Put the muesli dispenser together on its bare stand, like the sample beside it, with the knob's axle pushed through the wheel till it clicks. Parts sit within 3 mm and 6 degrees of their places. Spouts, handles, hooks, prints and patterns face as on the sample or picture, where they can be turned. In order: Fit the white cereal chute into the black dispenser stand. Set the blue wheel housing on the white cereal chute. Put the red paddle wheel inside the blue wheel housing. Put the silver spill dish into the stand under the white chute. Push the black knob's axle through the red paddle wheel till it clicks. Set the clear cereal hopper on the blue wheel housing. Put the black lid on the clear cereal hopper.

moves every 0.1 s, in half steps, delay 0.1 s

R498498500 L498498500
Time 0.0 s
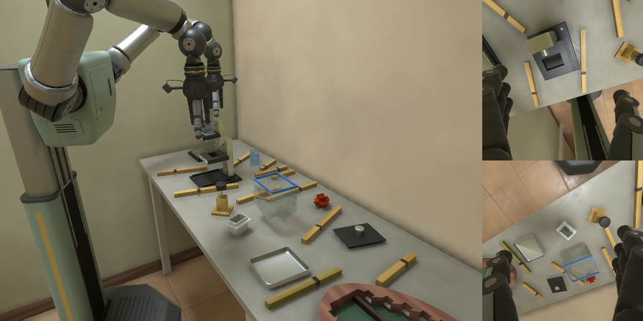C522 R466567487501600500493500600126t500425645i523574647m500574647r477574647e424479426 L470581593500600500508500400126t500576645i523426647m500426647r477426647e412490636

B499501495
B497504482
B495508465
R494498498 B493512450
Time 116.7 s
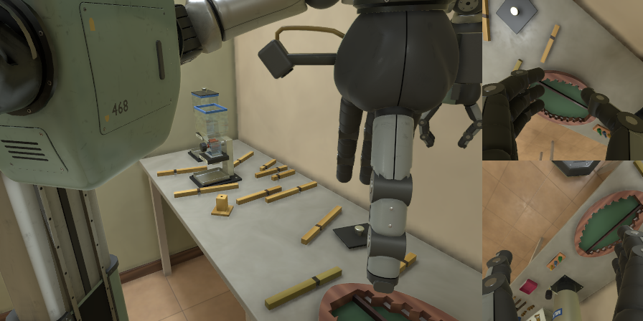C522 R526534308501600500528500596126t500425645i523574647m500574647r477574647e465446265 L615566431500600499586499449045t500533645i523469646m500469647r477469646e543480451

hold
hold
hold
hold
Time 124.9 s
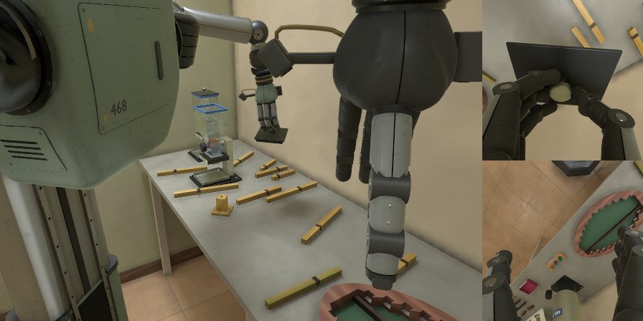C522 R526534308501600500528500596126t500425645i523574647m500574647r477574647e466446265 L521581535515599498522499597024t500519644i523488645m500477647r477487645e442490516

L421460562502470498500
L419460562502470498500
L419462562500470498500
L419464562500470496500t500491497i500501500m500516495r500501500
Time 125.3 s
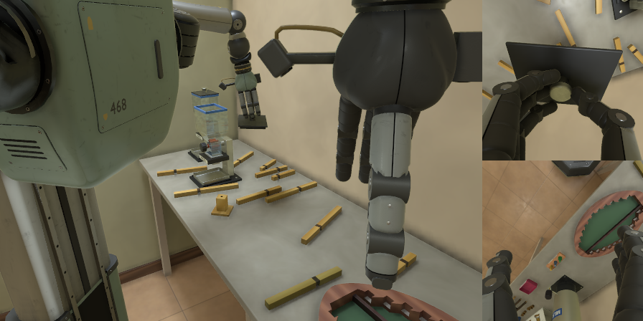C522 R526534308501600500528500596126t500425645i523574647m500574647r477574647e466446265 L504572549516599502500498600024t500519644i523488645m500477647r477487645e429486511

L417468566500470496500
L417472564500470496500e474496486
L415474566500470496500e478498488
L417480564500470496500e484500492
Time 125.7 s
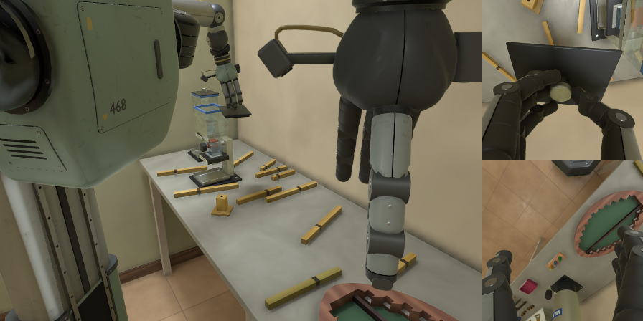C522 R526534308501600500528500596126t500425645i523574647m500574647r477574647e466446265 L486565563518598506477499597023t500519644i523489645m500478647r477488645e422483507

L419486562500472496500
L425492559500474496500
L439496547502480498500
L455496533502484498500
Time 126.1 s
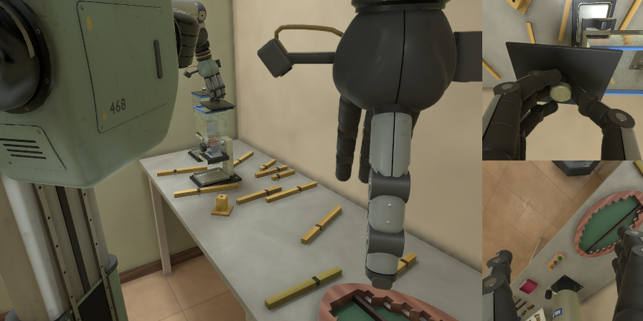C522 R526534308501600500528500596126t500425645i523574647m500574647r477574647e466446265 L469563577520598509457500590023t500519644i523489644m500478647r477488645e419483506

L476498516
hold
hold
hold
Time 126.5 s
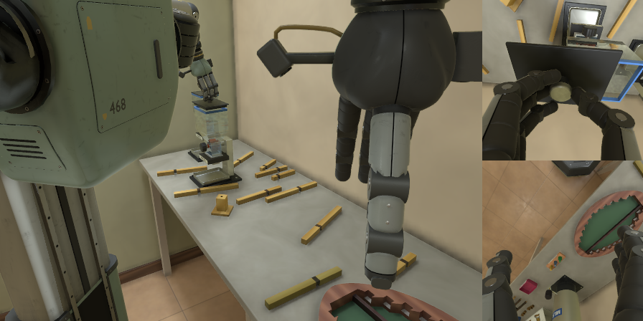C522 R526534308501600500528500596126t500425645i523574647m500574647r477574647e466446265 L463562581520597511451500587023t500519644i523489644m500478647r477488645e419484506

L498496498
hold
L496498508
L494500524
